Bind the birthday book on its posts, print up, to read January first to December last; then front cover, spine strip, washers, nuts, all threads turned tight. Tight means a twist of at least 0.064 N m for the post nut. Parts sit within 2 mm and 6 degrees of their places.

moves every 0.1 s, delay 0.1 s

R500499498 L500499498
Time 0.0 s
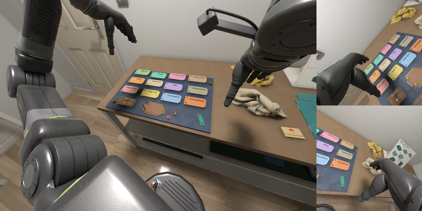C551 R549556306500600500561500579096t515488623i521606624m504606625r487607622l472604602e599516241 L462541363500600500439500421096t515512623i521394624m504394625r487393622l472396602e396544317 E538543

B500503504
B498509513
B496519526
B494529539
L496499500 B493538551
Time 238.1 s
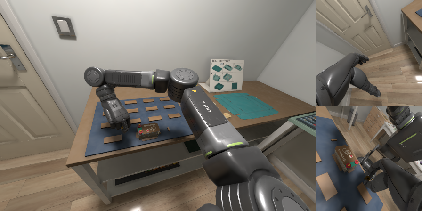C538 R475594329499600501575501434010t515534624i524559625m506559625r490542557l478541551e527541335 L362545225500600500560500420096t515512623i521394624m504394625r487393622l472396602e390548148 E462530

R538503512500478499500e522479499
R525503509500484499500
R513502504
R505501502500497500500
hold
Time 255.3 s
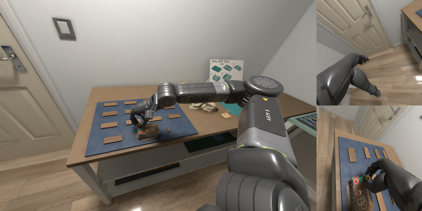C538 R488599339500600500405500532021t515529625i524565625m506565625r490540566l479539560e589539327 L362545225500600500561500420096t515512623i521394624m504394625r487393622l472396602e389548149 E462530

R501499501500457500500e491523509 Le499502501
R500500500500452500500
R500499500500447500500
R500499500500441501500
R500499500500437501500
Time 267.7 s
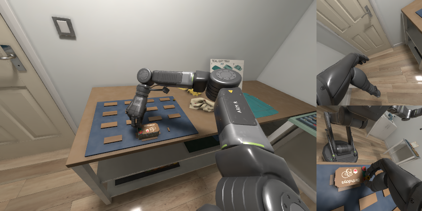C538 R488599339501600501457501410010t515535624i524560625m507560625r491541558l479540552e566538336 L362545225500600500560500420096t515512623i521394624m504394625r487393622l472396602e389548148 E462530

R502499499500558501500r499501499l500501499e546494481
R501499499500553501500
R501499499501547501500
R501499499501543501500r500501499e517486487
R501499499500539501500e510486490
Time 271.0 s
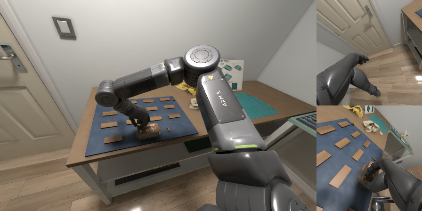C538 R488599339500600500595500533017t515531624i524563626m506563625r490543556l478542551e536523332 L362545225500600500561500420096t515512623i521394624m504394625r487393622l472396602e390548148 E462530

Rm500501500r500499504l500499504
R502500500500495500500r500497504l500500505
R502500500500476500500r500498504l501499504e508495499
R502499500500455500500l501499504
R502498499500443500500e529490499
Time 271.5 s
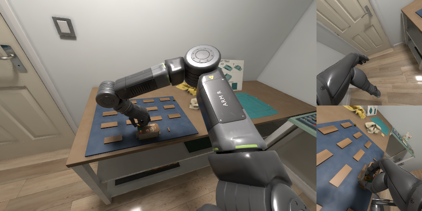C538 R488599339500600500591500542020t515529624i524564626m506565625r490539562l478540557e537522332 L362545225500600500561500420096t515512623i521394624m504394625r487393622l472396602e390548148 E462530

R502498499500440500500r500501501
R502499499500440500500r500501501l500500501e545498500
R502500499500439500500r500501501e557513503
R502499500500440501500
R502499500500440501500
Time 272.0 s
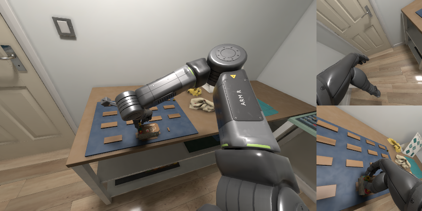C538 R488599338500600500516500599020t515529624i524564626m506565625r490540565l478539559e555521332 L362545225500600500561500420096t515512623i521394624m504394625r487393622l472396602e390548149 E462530

R502498501500442501500e568537494
R502498500500443500500
R502499501500447500500
R501499501500451501500
R500499502500455501500
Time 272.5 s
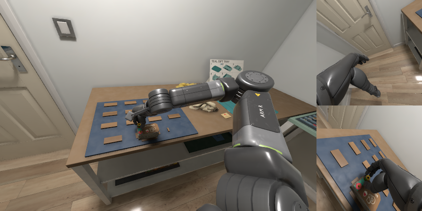C538 R488599338501600500429501570020t515529624i524564626m506565625r490540566l478539560e583536329 L362545225500600500560500420096t515512623i521394624m504394625r487393622l472396602e389548148 E462530

R500499502500457501500
R501499502500458501500
R501498501500466501500e501511502
R501499500500480501500
R500499500500492500500
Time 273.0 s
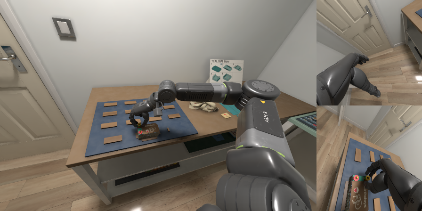C538 R488599339500600500400500505020t515529624i524564626m506565625r490540566l478539560e589543328 L362545225500600500561500420096t515512623i521394624m504394625r487393622l472396602e389548148 E462530

R500499500
hold
hold
hold
Rt500505500i500493499m500496500
hold
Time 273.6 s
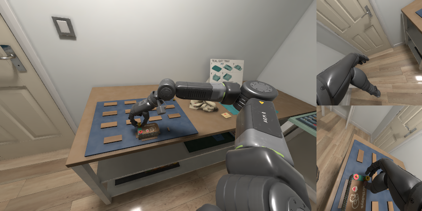C538 R488599339500600500400500502020t515529624i524564626m506565625r490540566l478539560e589542328 L362545225500600500561500420096t515512623i521394624m504394625r487393622l472396602e389548148 E462530

Rm500496500
Rt500499500i499500500m500495500
Rt500499500
Rm500498500
Rt501506499i500497499m500499499
Rt501510497i500495498m500498498r500500497l501500497
R502499500500507500500t501508498i500496499
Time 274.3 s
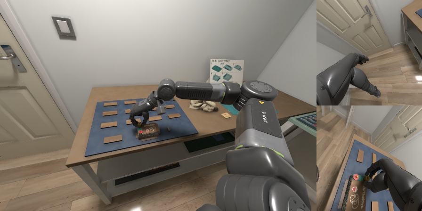C538 R488599339500600500400500502012t515532625i524560625m506559625r490540566l478539560e589542328 L362545225500600500561500420096t515512623i521394624m504394625r487393622l472396602e389548148 E462530

R502499499500522500500t501507498i499496499m500497499r500500497
R501500499500536500500r500500497l500500498
R501500499500544500500l500500498e497499502
R501500499500547500500i499495498m500496498r500500497l501501498e489502508
R501500499500549500500t501507498i499494498m500495498r500500497l501501498
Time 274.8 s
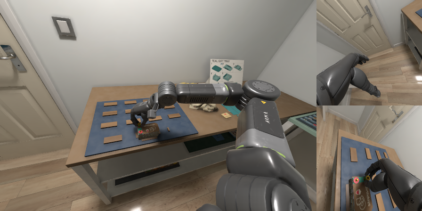C538 R489599339500600500408500539010t515534624i524560625m506560625r490540561l479539556e589542327 L362545225500600500561500420096t515512623i521394624m504394625r487393622l472396602e389548148 E462530

R500499499500553500500t501508498l500501498
R500499499500557500500t501509498r500501498l500500498
R500499499500560500500r500501498l500500498e440482518
R500500500500562500500l500501498
R500500500500561499500e436485510
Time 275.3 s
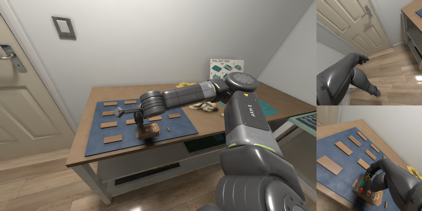C538 R488599338500600500472500596010t514534624i524559625m506560625r490541558l479540553e572538334 L362545225500600500561500420096t515512623i521394624m504394625r487393622l472396602e389548148 E462530

R500500499500561499500t502509497r499501499e437478502 Le499501500
R501500499499561499500e443470494
R501499499499561499500e448469489
R501499500499561500500r500502499e456476488
R501499500500556500500e467482489
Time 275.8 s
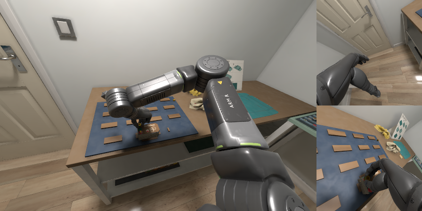C538 R488599339500600500566500575010t514534624i524559625m506559625r490542556l478541551e544528335 L362545225500600500561500420096t515512623i521394624m504394625r487393622l472396602e390548148 E462530

R501499500500537500500
hold
hold
hold
Rt503509498
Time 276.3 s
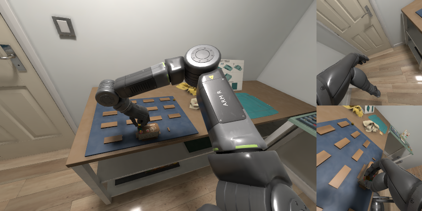C538 R488599338500600500595500533010t514534624i524559625m506559625r490543556l478541551e536523332 L362545225500600500561500420096t515512623i521394624m504394625r487393622l472396602e390548148 E462530

R501499500500500500500t501504499i499497499m500498499
Rt499500500i500501500m500501500
Rt500499500
Rt500498500i500502500m500502500
Rt500498500i500502500m500502500
Rt500497500i500503500m500503500
Rt500497500i500504500m500504500r500499501l500500501
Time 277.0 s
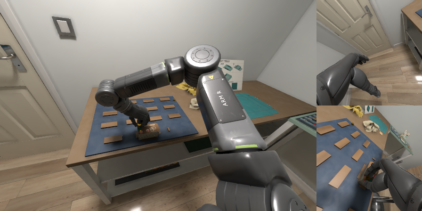C538 R488599338500600500595500533015t514532624i524561625m506562625r490543556l478541551e536523332 L362545225500600500561500420096t515512623i521394624m504394625r487393622l472396602e390548149 E462530

Rr500498504l500500503
Rt501498500r500499503l500499503
Rr500498506l501498505
R501495499r500499504l500499503
R502489500l500500503
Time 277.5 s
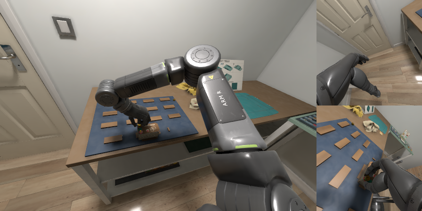C538 R488599338500600500595500533022t515528624i524565625m506566625r490541560l478540555e536523332 L362545225500600500561500420096t515512623i521394624m504394625r487393622l472396602e390548149 E462530

R508485508500495500500r500500502l500500502
R517487522500488500500r500500502
R527492536500480500500r500500502e536497502
R532496543500475501500r500500502l501500501e544501502
R534499546500472501500e550502500
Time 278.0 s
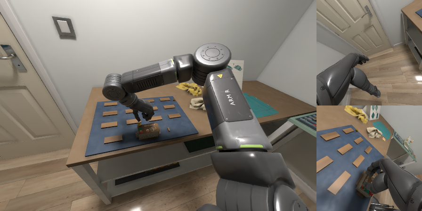C538 R493594346500600500589500545022t515528624i524565625m506566625r490540564l478540558e544521332 L362545225500600500561500420096t515512623i521394624m504394625r487393622l472396602e390548149 E462530

R534501547501472500500
R535503548501473500500l500499501e554517499
R535504547501475500500e553527499
R535505548501475500500e554537498
R535505548501475500500e549538495
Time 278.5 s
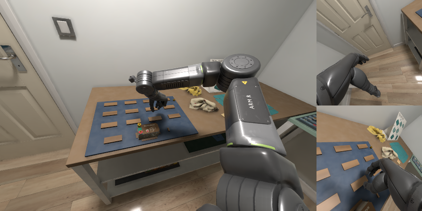C538 R509595368500600499561501579022t515528624i524565625m506566625r490540566l479539560e568527332 L362545225500600500561500420096t515512623i521394624m504394625r487393622l472396602e389548149 E462530

R536505548501474500500e546532490
R536505548501474501500
R534504548501474501500
R534504547501474501500
R534505547501473500500
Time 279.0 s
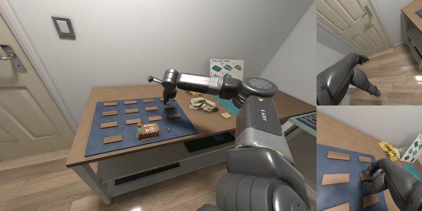C538 R525598391500600499523501597022t515528624i524565625m506566625r490540566l478539560e588541328 L362545225500600500561500420096t515512623i521394624m504394625r487393622l472396602e389548148 E462530

R534505547501473500500
R532505546501475501500
R530505544501477501500e496503504
R524507534501482501500e492502505
R514509521501488501500
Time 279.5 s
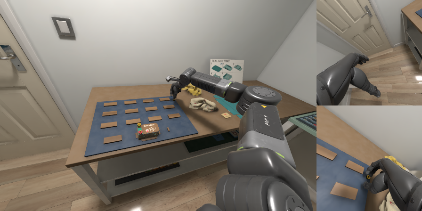C538 R541601412500600499481501598022t515528624i524565625m506566625r490540566l478539560e593546326 L362545225500600500561500420096t515512623i521394624m504394625r487393622l472396602e389548148 E462530

R506509509
R502504503501498500500
R500500500
hold
hold
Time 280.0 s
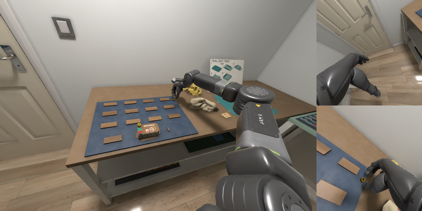C538 R544604418500600500470500595022t515528624i524565625m506566625r490540566l478539560e591547327 L362545225500600500561500420096t515512623i521394624m504394625r487393622l472396602e389548148 E462530

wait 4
R500498499
hold
hold
hold
R500503499
R500508499
R500514499
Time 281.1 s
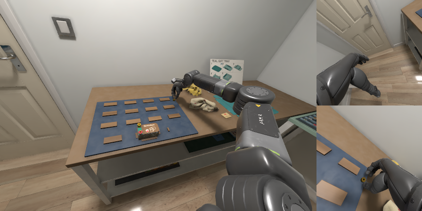C538 R544606418500600500471500596022t515528624i524565625m506566625r490540566l478539560e591547327 L362545225500600500561500420096t515512623i521394624m504394625r487393622l472396602e389548148 E462530

R500516500
R500514500
R500509499
hold
R500500499
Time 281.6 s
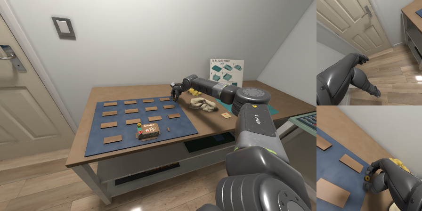C538 R544611418500600500470500596022t515528624i524565625m506566625r490540566l478539560e590549328 L362545225500600500561500420096t515512623i521394624m504394625r487393622l472396602e389548148 E462530

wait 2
Rt500505500i499495500m500495500
hold
Rm500495500
Rt500504500i500495500m500495500
Rt500504500i500495500m500495500
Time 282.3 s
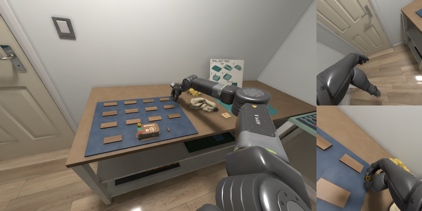C538 R544611418500600500470500596014t515532624i523561625m506561625r490540566l478539560e590549328 L362545225500600500561500420096t515512623i521394624m504394625r487393622l472396602e389548148 E462530

Rt500503499i500499499m500499499
Rt501508497i499499499m500498498r500500498l501501498
Rt501512496i499498498m500497497r500500497
R500497499t501510497i499496499l501500497
R500492499i499494498m499495498r500500497l501500497
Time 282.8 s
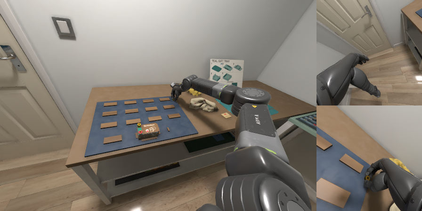C538 R544611418500600500470500596011t515534624i523560625m507560625r490540564l479539558e590549328 L362545225500600500561500420096t515512623i521394624m504394625r487393622l472396602e389548148 E462530

R500486499r500500497
R501482499l500500498
R499478496500495500500r500500497l500500498
R495475489500486500500
R489477478500473500500r500501497l500501498
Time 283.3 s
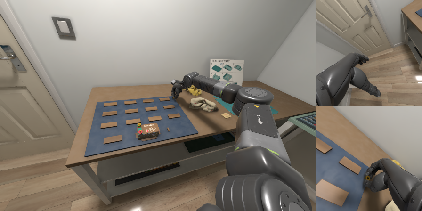C538 R544606418500600500469500595010t515534624i523560625m506559625r490540560l479539555e591548327 L362545225500600500561500420096t515512623i521394624m504394625r487393622l472396602e389548148 E462530

R482483467500462500500e513500493
R477489460500454500500
R476493457500451500500r499501498l500501498
R476494457499449500500
R476495457499448501500
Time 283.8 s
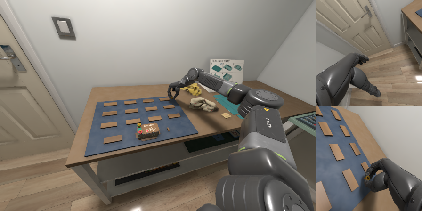C538 R536598403501600501420500560010t515534624i523560625m506559625r490541557l479541552e596548324 L362545225500600500561500420096t515512623i521394624m504394625r487393622l472396602e389548148 E462530

R475494457499449501500t500509498r500502499l500501499e487497509
R476495457500449501500
R476494457500449500500
R476495457499449500500
R475495457499449499500e471494515
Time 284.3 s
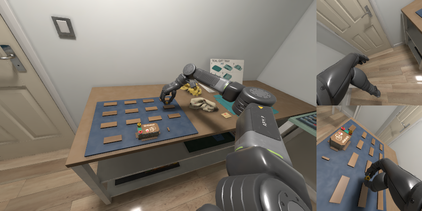C538 R524596383500600501402500480010t515534624i523560625m506559625r490543555l478542550e590548327 L362545225500600500561500420096t515512623i521394624m504394625r487393622l472396602e389548148 E462530

R476496457499448499500e469493514
R476495457499449500500e468491513
R477495458499450500500
R478496460499450500500
R480497463500451499500
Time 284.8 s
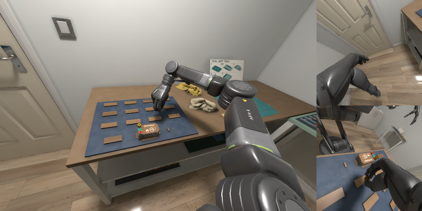C538 R512594363499600500449500414010t515534624i523560625m506559625r490543555l478542550e577545334 L362545225500600500561500420096t515512623i521394624m504394625r487393622l472396602e389548148 E462530

R480497462500450499500e464494509
R478497459500450500500e464491507
R476497456500450500500e464491505
R475498455500451500500e462489503
R475499456500452500500e458478499
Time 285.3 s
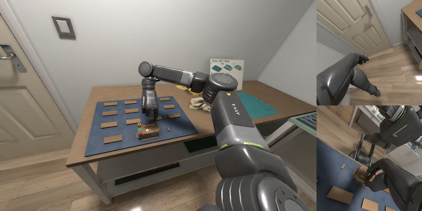C538 R502593344500600500530500405010t515534624i523560625m506559625r490543555l478542550e561542338 L362545225500600500561500420096t515512623i521394624m504394625r487393622l472396602e389548148 E462530

R476500457499453500500e455474496
R481501463499459500500e459473493
R486503473500467500500e468481493
R492502484500478500500
R498502492500489500500
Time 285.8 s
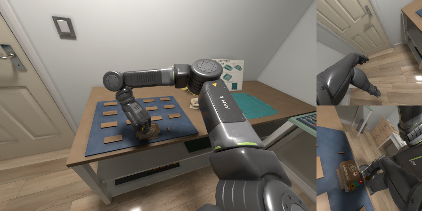C538 R491593326500600500585500448010t515534624i523560625m506559625r490543555l478542550e542532336 L362545225500600500561500420096t515512623i521394624m504394625r487393622l472396602e390548149 E462530

hold
hold
hold
R501499500
hold
Rt500510497m500496499
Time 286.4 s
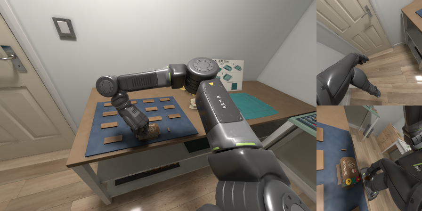C538 R490594324500600500590500456010t515534624i523560625m506559625r490543555l478542550e540531336 L362545225500600500561500420096t515512623i521394624m504394625r487393622l472396602e390548148 E462530

hold
hold
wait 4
R502500500
hold
hold
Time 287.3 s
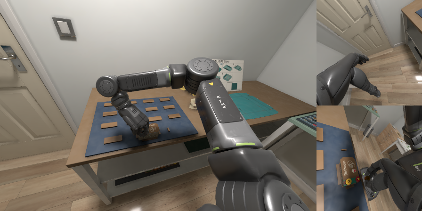C538 R490594324500600500590500456010t514534624i523560625m506560625r490543555l478542550e540531336 L362545225500600500561500420096t515512623i521394624m504394625r487393622l472396602e390548148 E462530

R502499500
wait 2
R502499506t502510497
R502500511
R502503514
R502505512
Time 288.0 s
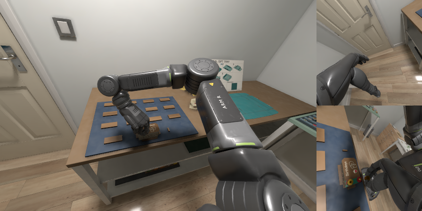C538 R491595326500600500590500456010t514534624i523560625m506560625r490543555l478542550e540532336 L362545225500600500561500420096t515512623i521394624m504394625r487393622l472396602e390548149 E462530

R502506508
R502505504
R501504501
R501503500
R501502500
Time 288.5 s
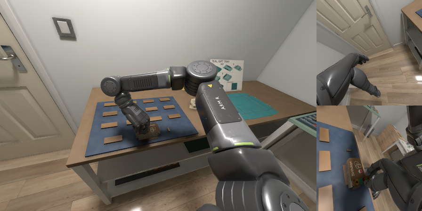C538 R491598330500600500590500456010t515534624i523560625m506560625r490543555l478542550e540534337 L362545225500600500561500420096t515512623i521394624m504394625r487393622l472396602e390548148 E462530

hold
R501500499
hold
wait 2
R502500500500523500500e508501501
R502500500500547501500
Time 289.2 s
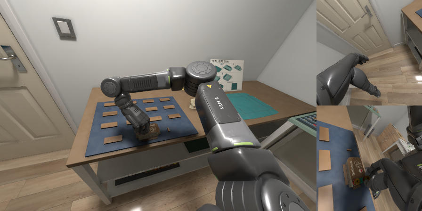C538 R491598330500600500590500456010t515534624i523560625m506559625r490543555l478542550e540534337 L362545225500600500561500420096t515512623i521394624m504394625r487393622l472396602e390548148 E462530

R502500501500563501500e532505503
R502500501499563501500e539503501
R502499501499563500500
R502499500500563500500e550502496
R502500500500565500500
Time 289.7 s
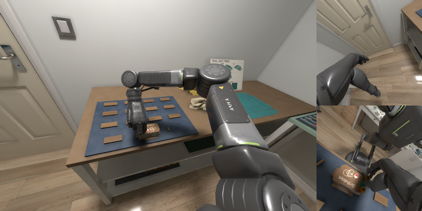C538 R491598330500600500522500402010t514535624i523560625m506560625r490543555l478542550e555535337 L362545225500600500561500420096t515512623i521394624m504394625r487393622l472396602e389548148 E462530

R502500500500564500500
R502500500500564501500
R502499500500563501500
R501499500500558501500
R501500500500552500500
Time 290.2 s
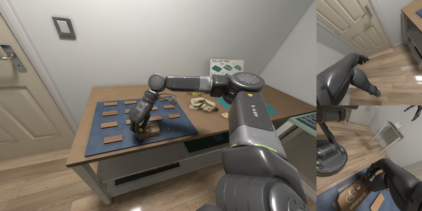C538 R491598330500600500425500434010t514535624i523560625m506560625r490543555l478542550e581538331 L362545225500600500561500420096t515512623i521394624m504394625r487393622l472396602e389548149 E462530

R501500499500548500500e524496485
R501500499500544500500
R501500499500541500500e513502493
R501500499500541500500e506512499
R501500500500543500500e498518505
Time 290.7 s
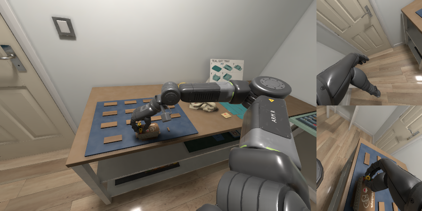C538 R491598329500600500400500505010t514535624i523560625m506560625r490543555l478542550e592538325 L362545225500600500561500420096t515512623i521394624m504394625r487393622l472396602e389548149 E462530

R501500500500545500500t503509497m500494497
R500500500500548500500
R500500500500552500500
R500500500500555500500
R500500500500559500500
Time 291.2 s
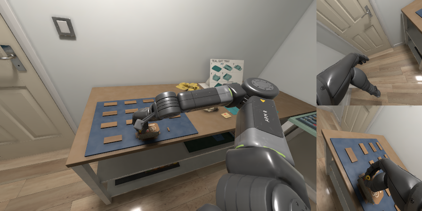C538 R491598329500600500430500572010t515535624i524560625m506559625r490543555l478542550e586539329 L362545225500600500561500420096t515512623i521394624m504394625r487393622l472396602e389548149 E462530

R500500500500562499500t501509497m500496498e427478517
R500500500500564499500
R500500500500565499500e430477503
R500500500500565499500e437471494
R500499500500563499500e447465487
